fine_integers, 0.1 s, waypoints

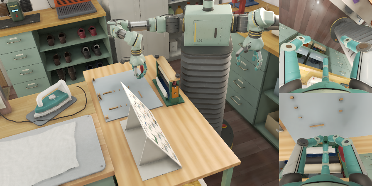R 346 -390 1021, 0 1 -100, -99 15 0, 14, tips 0 -15 146, 13 8 146, -13 8 146. L 399 211 1155, 0 0 -100, 0 -100 0, 89, tips 0 53 147, 45 -26 147, -45 -26 147. Base. Camera 1642 -54 1875, -78 -21 -59, -19 98 -9
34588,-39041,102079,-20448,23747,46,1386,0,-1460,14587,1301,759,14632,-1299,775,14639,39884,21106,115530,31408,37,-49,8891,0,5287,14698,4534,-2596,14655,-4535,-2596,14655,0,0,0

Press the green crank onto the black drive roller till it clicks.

34583,-39055,102068,-20353,23934,117,18,0,-290,13975,-379,-51,13716,306,-162,13721,39932,21054,115531,31400,35,-33,8868,0,5313,14699,4530,-2577,14689,-4530,-2578,14688,5,94,-138
